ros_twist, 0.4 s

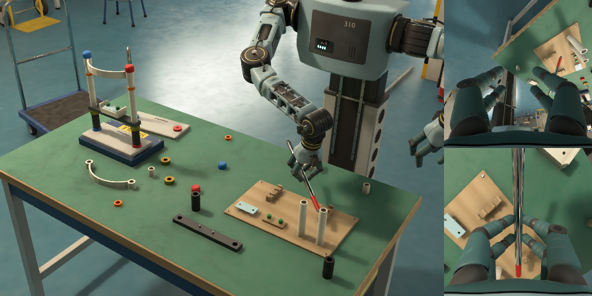R 396 58 846, -19 -22 -96, -77 63 1, 8, tips 19 -11 130, 19 13 130, -19 13 130, -19 -12 130. L 400 403 1040, -25 -30 -92, 76 -65 0, 44, tips 19 30 131, 19 -30 131, -19 -30 131, -19 30 131. Base. Camera 1660 664 1787, -69 -50 -52, -58 81 0

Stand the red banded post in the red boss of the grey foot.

right_twist: {linear: {x: -0.017, y: -0.029, z: 0.056}, angular: {x: -0.27, y: 0.53, z: -1.33}}
right_gripper: {position: 0.000}
right_thumb: {thumb_x: 0.000, thumb_y: 0.000, thumb_z: 0.000}
right_index: {index_x: 0.000, index_y: 0.000, index_z: 0.000}
right_middle: {middle_x: 0.000, middle_y: 0.000, middle_z: 0.000}
right_ring: {ring_x: 0.000, ring_y: 0.000, ring_z: 0.000}
left_twist: {linear: {x: 0.000, y: 0.000, z: 0.000}, angular: {x: 0.00, y: 0.00, z: 0.00}}
left_gripper: {position: 0.044}
left_thumb: {thumb_x: 0.000, thumb_y: 0.000, thumb_z: 0.000}
left_index: {index_x: 0.000, index_y: 0.000, index_z: 0.000}
left_middle: {middle_x: 0.000, middle_y: 0.000, middle_z: 0.000}
left_ring: {ring_x: 0.000, ring_y: 0.000, ring_z: 0.000}
cmd_vel: {linear: {x: 0.000, y: 0.000}, angular: {z: 0.000}}
